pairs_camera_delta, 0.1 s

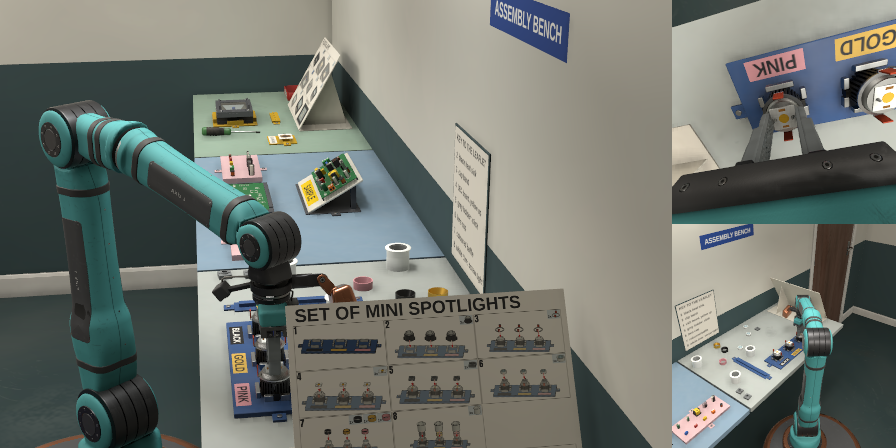R -107 238 1738, 1 94 33, -14 -32 94, 29. Base. Camera 858, -1 -95 -33

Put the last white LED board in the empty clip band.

position x=+0 y=+0 z=+0 grip=+11 | base forward=+0 left=+0 turn_left=+0.0
